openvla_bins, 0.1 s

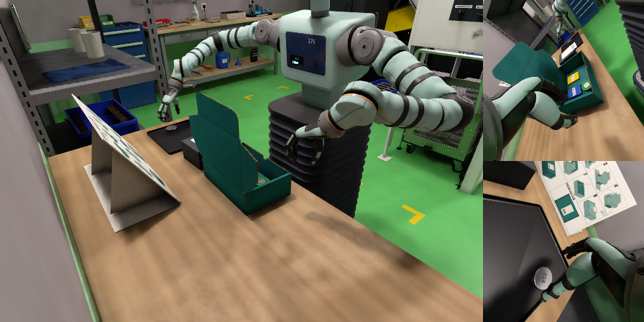R -302 -194 1273, -7 81 58, -55 45 -70, 78, tips 12 -6 105, 18 84 106, 3 84 106. L 157 -6 751, -3 83 56, 85 32 -43, 30, tips 12 -18 104, 18 -60 105, 3 -60 105. Base. Camera 1355, -4 -85 -52

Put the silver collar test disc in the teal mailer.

127 128 130 128 128 129 245 128 128 128 128 128 128 128 128 128 128 128 128 128 128 128 95 128 128 128 128 128 128 128 128 128 128 128 128
